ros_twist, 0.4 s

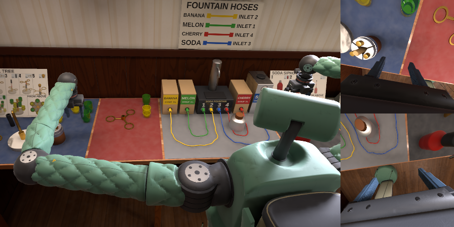R 510 -388 338, 0 0 -100, 0 -100 0, 110. L 724 724 179, 0 1 -100, -10 -99 -1, 62. Base. Camera -377 442 1020, 77 -17 -61, -17 -98 5

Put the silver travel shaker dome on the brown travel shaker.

right_twist: {linear: {x: 0.000, y: 0.000, z: 0.000}, angular: {x: 0.00, y: 0.00, z: 0.00}}
right_gripper: {position: 0.110}
left_twist: {linear: {x: 0.000, y: -0.273, z: -0.001}, angular: {x: 0.00, y: 0.00, z: 0.21}}
left_gripper: {position: 0.062}
cmd_vel: {linear: {x: 0.000, y: 0.000}, angular: {z: 0.000}}
